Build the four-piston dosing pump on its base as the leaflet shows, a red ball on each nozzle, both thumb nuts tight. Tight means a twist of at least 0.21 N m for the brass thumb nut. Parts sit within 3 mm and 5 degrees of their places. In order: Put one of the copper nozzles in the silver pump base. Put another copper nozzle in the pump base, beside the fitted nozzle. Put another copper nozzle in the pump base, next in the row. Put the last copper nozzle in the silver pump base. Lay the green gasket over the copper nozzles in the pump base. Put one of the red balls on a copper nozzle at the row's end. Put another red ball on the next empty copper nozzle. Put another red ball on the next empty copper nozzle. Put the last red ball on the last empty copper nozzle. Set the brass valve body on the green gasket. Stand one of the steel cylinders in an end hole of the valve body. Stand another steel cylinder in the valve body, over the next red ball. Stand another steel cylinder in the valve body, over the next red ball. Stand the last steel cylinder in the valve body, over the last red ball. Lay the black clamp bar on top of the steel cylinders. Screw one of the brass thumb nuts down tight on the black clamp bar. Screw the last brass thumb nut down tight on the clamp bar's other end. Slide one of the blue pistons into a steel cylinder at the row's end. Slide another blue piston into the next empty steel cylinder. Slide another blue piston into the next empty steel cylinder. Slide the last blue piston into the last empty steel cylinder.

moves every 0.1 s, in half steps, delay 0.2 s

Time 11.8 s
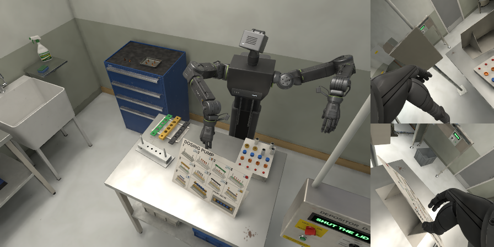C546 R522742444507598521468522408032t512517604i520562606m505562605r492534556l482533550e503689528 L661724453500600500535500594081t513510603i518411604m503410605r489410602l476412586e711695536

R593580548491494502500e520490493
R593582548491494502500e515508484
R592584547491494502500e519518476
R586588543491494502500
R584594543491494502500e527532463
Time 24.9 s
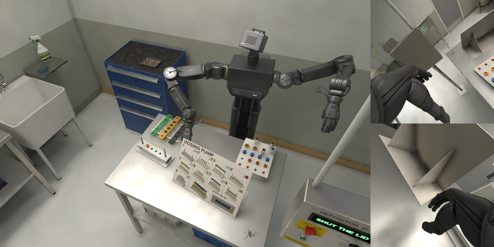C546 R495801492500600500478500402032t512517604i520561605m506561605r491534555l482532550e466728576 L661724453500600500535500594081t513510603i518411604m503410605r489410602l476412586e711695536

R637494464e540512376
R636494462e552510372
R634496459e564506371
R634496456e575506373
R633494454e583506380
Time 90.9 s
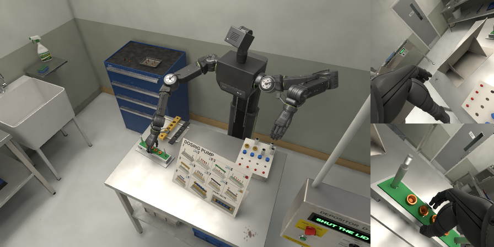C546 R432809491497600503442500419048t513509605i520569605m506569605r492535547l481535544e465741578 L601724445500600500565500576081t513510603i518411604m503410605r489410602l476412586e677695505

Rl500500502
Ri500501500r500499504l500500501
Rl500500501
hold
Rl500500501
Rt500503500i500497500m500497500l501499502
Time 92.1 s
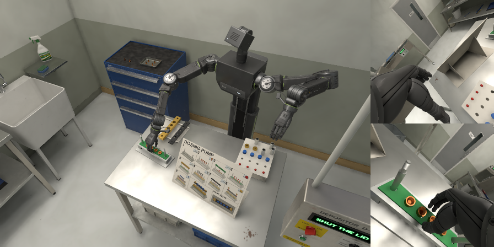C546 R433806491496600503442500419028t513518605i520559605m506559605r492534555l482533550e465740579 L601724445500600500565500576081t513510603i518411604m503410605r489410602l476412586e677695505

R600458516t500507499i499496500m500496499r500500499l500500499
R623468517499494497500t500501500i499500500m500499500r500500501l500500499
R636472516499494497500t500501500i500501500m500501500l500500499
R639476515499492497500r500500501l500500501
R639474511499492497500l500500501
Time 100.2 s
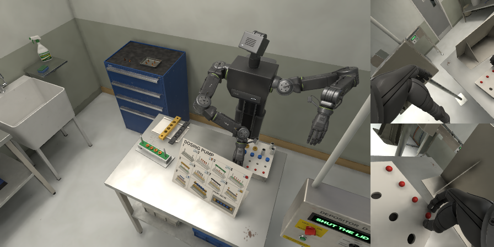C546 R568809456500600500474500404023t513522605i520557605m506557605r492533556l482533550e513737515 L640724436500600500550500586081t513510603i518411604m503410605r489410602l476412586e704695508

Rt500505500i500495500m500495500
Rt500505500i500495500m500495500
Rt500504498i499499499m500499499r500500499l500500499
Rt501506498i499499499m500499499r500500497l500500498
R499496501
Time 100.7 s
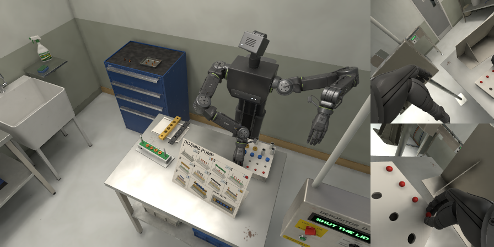C546 R568808456500600500474500404009t513527605i520549605m506549606r492533556l482533550e513737515 L640724436500600500550500586081t513510603i518411604m503410605r489410602l476412586e704695508

R497488503t501508498i500496499m499496499l501500498
R493476504t500508498r500500498l501500498
R485466510r500500498
R464466521i499495499r500500498l500500498
R437474534r500500498e440474531
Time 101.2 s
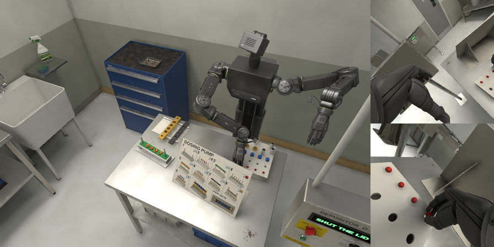C546 R568808456500600500473500404007t513529604i520550605m505549605r492533553l482533548e512736515 L640724436500600500550500586081t513510603i518411604m503410605r489410602l476412586e704695508

R409484546e422476547
R388492556e409478563
R377496562r500501499l500501499e406480576
R374496565e407480586
R376496564e412478593
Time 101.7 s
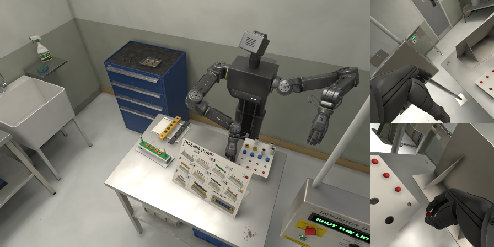C546 R554802462500600499474499404006t512529604i520549605m505548605r492533550l482533546e500731523 L640724436500600500550500586081t513510603i518411604m503410605r489410602l476412586e704694508

R376496564e419482599
R374496562r499501499e426478604
R371496560503500500500
R371498557
R371496554
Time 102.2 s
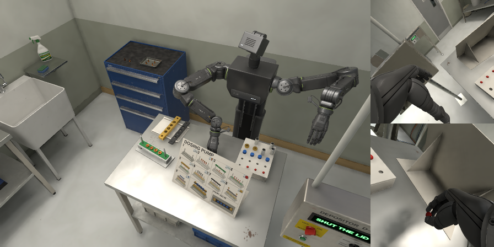C546 R531802474500600499474499404006t512529604i520549605m505548605r492534550l482534545e481727542 L640724436500600500550500586081t513510603i518411604m503410605r489410602l476412586e704695508

R370496550e463484606
R370496547500500500500e471482600
R368496543e477496600
R368496540
R366496536
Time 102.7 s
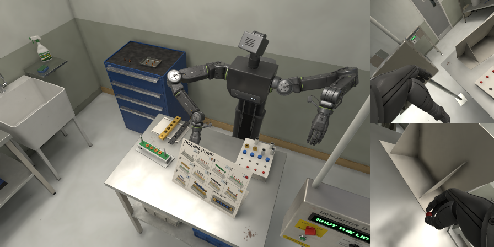C546 R504801484500600500474500403006t512529604i520549605m505548605r491535549l482534545e471723565 L640724436500600500550500586081t513510603i518411604m503410605r489410602l476412586e704695508

R365496531e494504564
R363496527e497506550
R363496524e498512540
R363494522
R365494520
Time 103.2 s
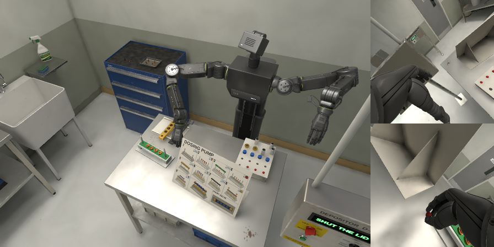C546 R474801492500600501474501403006t512530604i520549605m505548605r491535549l482534545e469724581 L640724436500600500550500586081t513510603i518411604m503410605r489410602l476412586e704695508

R362494520
R363494519
R366496519
R375498518
R393506517
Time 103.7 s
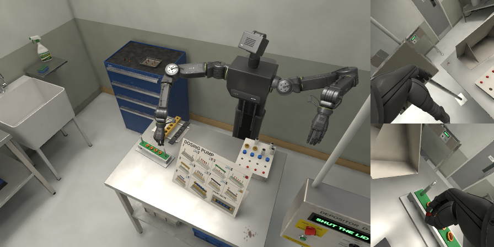C546 R448800495500600501474501403006t512530604i520549605m505548605r491535549l482534545e469726583 L640724436500600500550500586081t513510603i518411604m503410605r489410602l476412586e704695508

R415516513
R442524511499500501500
R465524508t501506499i499495498
R483518506
R493510504
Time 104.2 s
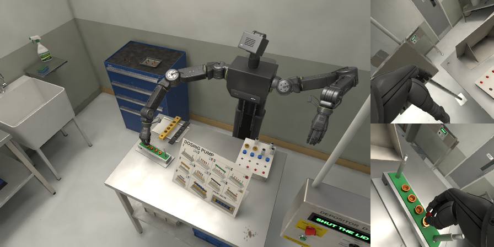C546 R424802499500600501474501404006t512530604i520549605m505548605r491535549l482534545e469733577 L640724436500600500550500586081t513510603i518411604m503410605r489410602l476412586e704695508

hold
hold
hold
hold
hold
R503498500
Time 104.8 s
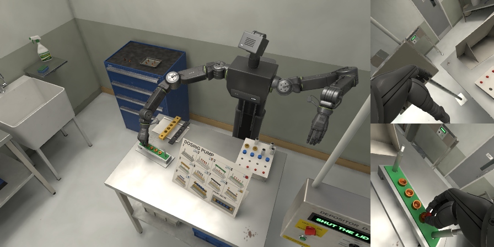C546 R421805499500600500474500404006t512529605i520548605m505548605r491535549l482534545e470735575 L640724436500600500550500586081t513510603i518411604m503410605r489410602l476412586e704695508

R504498498
hold
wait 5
R503500506
R503502508
R502508507
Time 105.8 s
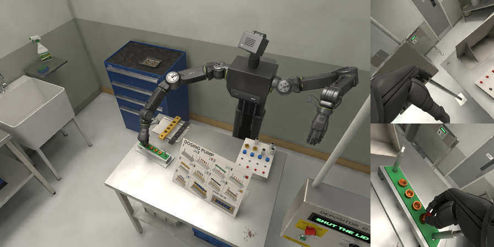C546 R421805499500600500474500404006t512529605i520548605m505548605r491535549l482534545e470735575 L640724436500600500550500586081t513510603i518411604m503410605r489410602l476412586e704695508

R500512506t501506498i499497499m500498499
R500510503t500502500i500499500m500499500
Rt500499500i500501500m500501500
Rt500498500i500501500m500502500
Rt500498500i500502500m500502500
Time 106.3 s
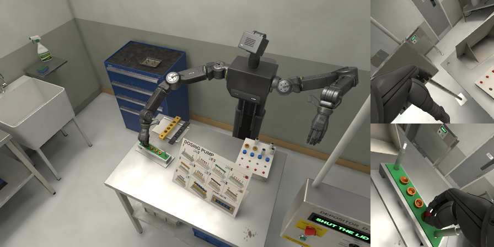C546 R421807500500600500474500404007t512528605i520549605m505548605r491535549l482534545e470736575 L640724436500600500550500586081t513510603i518411604m503410605r489410602l476412586e704695508

Rt500498500i500503500m500503500
Rt500495500i500506500m500506500r500500501l500500501
Rt501494499i500507500m500508500
Rr500500502
Rl500500501
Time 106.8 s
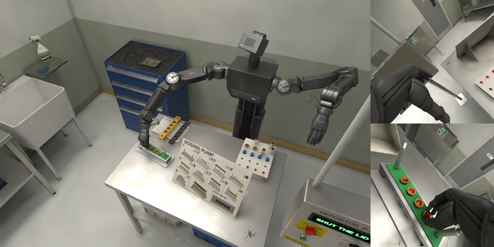C546 R421807500500600500474500404016t512524605i520553605m505553605r491535549l482534545e470736575 L640724436500600500550500586081t513510603i518411604m503410605r489410602l476412586e704695508

Rt500499500r500500502l500500501
Rl500500501
Rm501500500r500500502l500500501
Rl500500501
Rr500500502l500500501
Rl500500501
Rl501500501
Rr500500501
Rl501500501
R503494503
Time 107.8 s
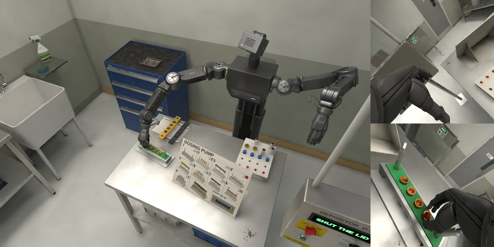C546 R421807500500600500474500404024t512520604i520557605m506558605r491535554l482534548e470736575 L640724436500600500550500586081t513510603i518411604m503410605r489410602l476412586e704695508

R503486503r500499501
R507476501l500499501
R517466502e495470514
R540466502500498500500
R574474501
R605484503
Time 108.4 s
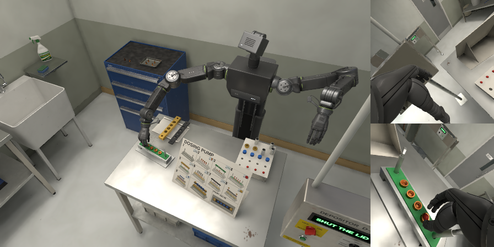C546 R423803499500600500474500404024t512520604i520557605m506558605r491534555l482533550e470734577 L640724436500600500550500586081t513510603i518411604m503410605r489410602l476412586e704695508

R627492503499498499500
R640496501500496497500
R646496501
R647498502501496499500
R647498502
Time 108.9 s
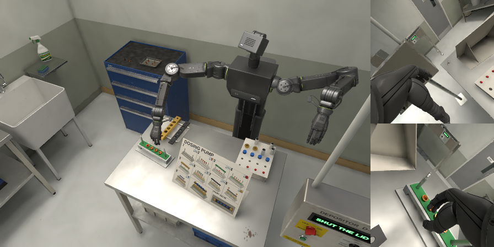C546 R445800499499600500475500403024t512520604i520557605m506558605r491534555l482533550e469726586 L640724436500600500550500586081t513510603i518411604m503410605r489410602l476412586e704695508

R646496498499496499500e503498503
R646496495499496499500
R644496491
R643498487501496499500
R641498480
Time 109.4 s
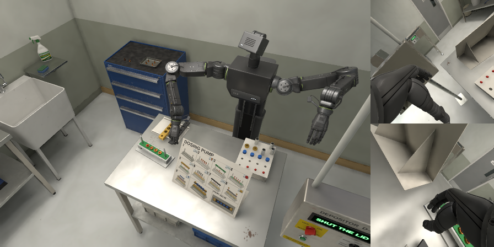C546 R475800499499600500478500403024t512520604i520557605m506558605r491534555l482533550e469725590 L640724436500600500550500586081t513510603i518411604m503410605r489410602l476412586e704695508

R641498474499496499500e502510422
R638498469499496499500
R636496462
R635496454500496500500
R633496447e532518373
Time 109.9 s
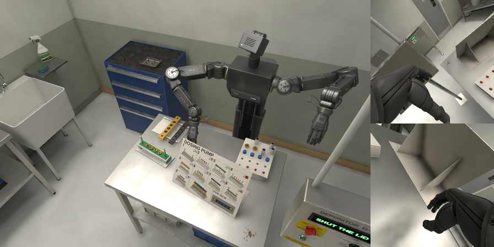C546 R501800494500600500480500402024t512520604i520557605m506558605r491534555l482533550e469727577 L640724436500600500550500586081t513510603i518411604m503410605r489410602l476412586e704695508

R629496440499496499500e544514370
R626498435499496499500e555512370
R624496431
R620496427500496500500
R620496424e582516388
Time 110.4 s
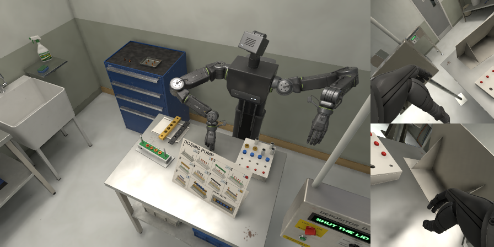C546 R528799483500600500482500402024t512520604i520557605m506558605r491534555l482533550e476731551 L640724436500600500550500586081t513510603i518411604m503410605r489410602l476412586e704695508

R618496422499496499500e592516395
R618496422e598512403
R618496422497496500500e603512413
R616496425e607514423
R609498430e609514432
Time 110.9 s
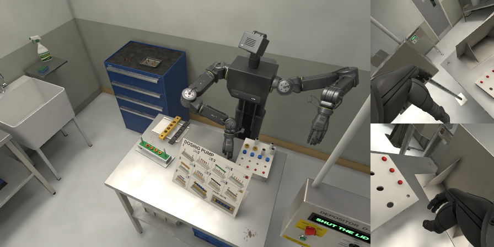C546 R555799465500600501484501401024t512520604i520557605m506558605r491534555l482533550e494734528 L640724436500600500550500586081t513510603i518411604m503410605r489410602l476412586e704695508

R593504440499498499500e594522451
R574516454e577538469
R552524472497496500500e556550485
R534524485e534546496
R517518494497498500500e523538499
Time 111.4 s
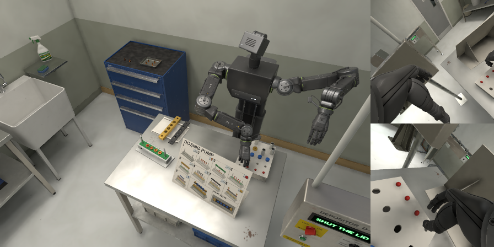C546 R576800452500600501486501401024t512520604i520557605m506558605r491534555l482533550e514738515 L640724436500600500550500586081t513510603i518411604m503410605r489410602l476412586e704695508

Re510520501
R501504501
hold
hold
hold
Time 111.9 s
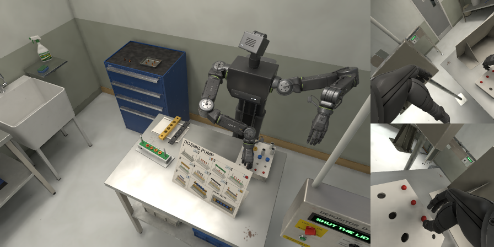C546 R579803450500600500487500401024t512520604i520557605m506558605r491534555l482533550e519744514 L640724436500600500550500586081t513510603i518411604m503410605r489410602l476412586e704695508

hold
hold
R496500504
hold
hold
R497498503
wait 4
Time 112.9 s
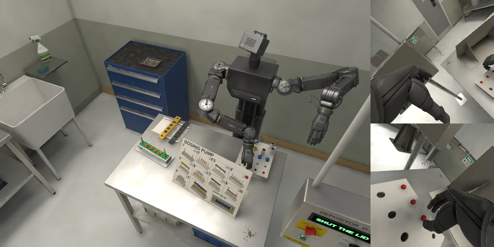C546 R578803450500600500487500401024t512520604i520557605m506558605r491534555l482533550e519744514 L640724436500600500550500586081t513510603i518411604m503410605r489410602l476412586e704695508

hold
R499510504
R500522506e506526506
R500526506e506534508
R500524506e506534508
R499516504e506532508
R500510503e504526507
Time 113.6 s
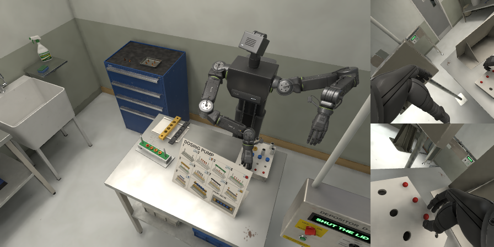C546 R579807450500600500487500401024t512520604i520557605m506558605r491534555l482533550e519747515 L640724436500600500550500586081t513510603i518411604m503410605r489410602l476412586e704695508

hold
R499502501
hold
Rt500503500i500498500m500497500
Rt500505500i500496500m500495500
hold
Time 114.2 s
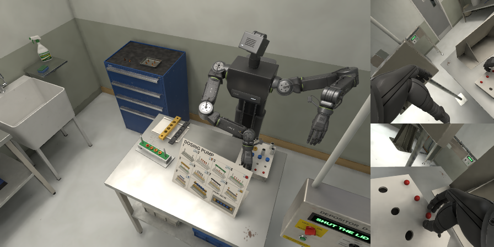C546 R579809450500600500487500401024t512520604i520557605m506558605r491534555l482533550e519752516 L640724436500600500550500586081t513510603i518411604m503410605r489410602l476412586e704695508

Rt500505500i500495500m500495500
Rt500506500i500496500m500495500
Ri500495500m500495500
Rt500506500i500496500
Rt500505499i499498500
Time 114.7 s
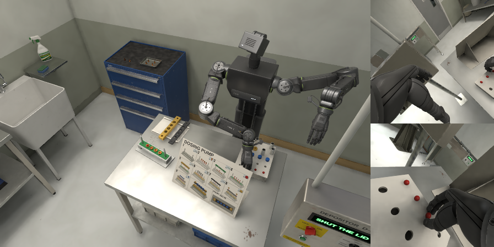C546 R578808450500600500487500401014t512524605i520552605m506551605r491534555l482533550e519752516 L640724436500600500550500586081t513510603i518411604m503410605r489410602l476412586e704695508

Rt501509497i499497499m499497498r500500498l501500498
hold
R500500503t501509498i499496499m500496499r500500497
R500492503l500500498
R497482503r500500498
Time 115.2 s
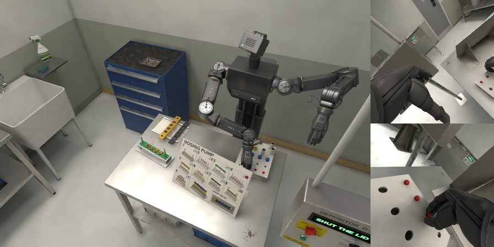C546 R579809450500600500487500401007t513528604i520548605m505547604r491534554l482533549e519752517 L640724436500600500550500586081t513510603i518411604m503410605r489410602l476412586e704695508

R489470509r500500498l500500498
R476464519
R450470538t500506498i500496499r500501498l500501498
R425480555501500499500i500497499m499497499
R400490570t500505498e401484555
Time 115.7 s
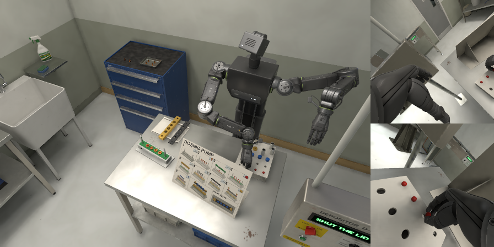C546 R578806451500600500487500401007t513529605i520549606m506548605r492534551l482533546e517750517 L640724436500600500550500586081t513510603i518411604m503410605r489410602l476412586e704695508

R386494579l500500501e390460563
R380496582t500506498i499496498m500497498e391456573
R380496585t500507498e396464586
R379496586r500501499l501500499e402474600
R377496585e408478611
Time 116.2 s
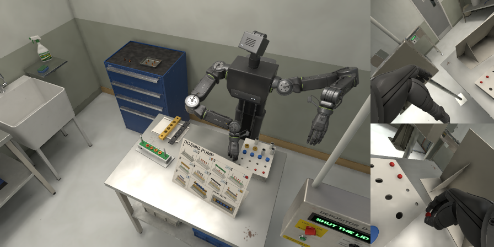C546 R558802464500600499487499401007t512528605i520548605m505547605r492534550l482534545e497745528 L640724436500600500550500586081t513510603i518411604m503410605r489410602l476412586e704695508

R375496582e416476619
R372496576e428482628
R370498569e439482630
R368498562e449474628
R366496557
